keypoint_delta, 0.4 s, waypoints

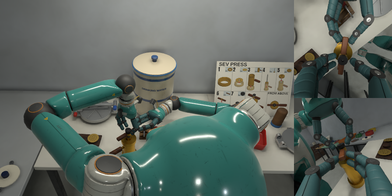R -27 762 714, -73 4 -68, -63 35 69, 17, tips 0 -17 146, 12 16 147, -12 17 147. L -69 729 677, 0 100 1, 72 0 -70, 33, tips 0 26 146, 12 -24 147, -12 -25 147. Base. Camera 906, 1 64 77, 100 -1 0

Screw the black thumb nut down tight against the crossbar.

R500500500497502503503498497t500500499i500500500m500500500 L500502500515499538485500461t500500500i500500500m500499500 B500500500
